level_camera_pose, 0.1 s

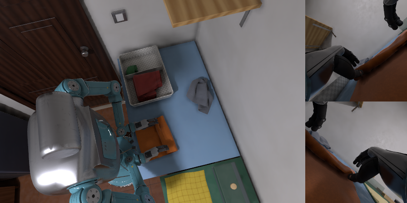R -16 1196 151, 73 64 25, 61 -77 20, 37, tips 15 21 125, 21 73 125, 4 73 125. L -76 1197 318, 73 64 25, -61 77 -20, 24, tips 15 -30 124, 21 -70 126, 4 -68 125. Base. Camera 2044, -7 93 37, 100 7 0
R496799288573564525561423520037t500500500i500500500m500500500 L481799330573564525439577480024t500500500i500500500m500500500 B500500500

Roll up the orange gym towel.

R496796288564574522570433523050t500493500i500506500m500507500 L481796330563574522430567476050t500516500i500490500m500489500
